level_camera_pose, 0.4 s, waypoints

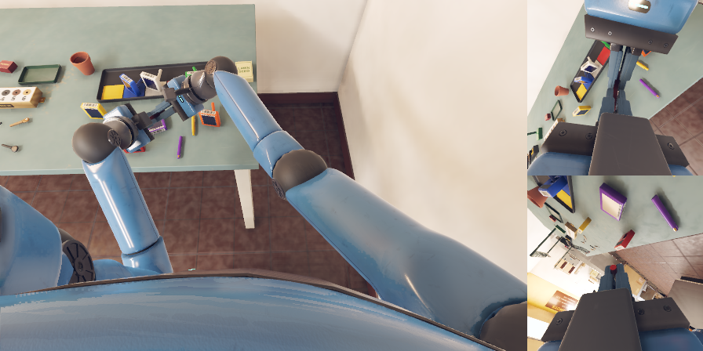R -280 585 480, -83 56 -7, 49 65 -58, 9. L -298 571 450, 3 66 75, 49 65 -58, 9. Camera 733, 0 89 45, 100 0 0
R430646370417556493549565442009 L425643362503566575549565442009

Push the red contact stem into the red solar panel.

R430646370418556493549565442000 L425643363503566575549565442020
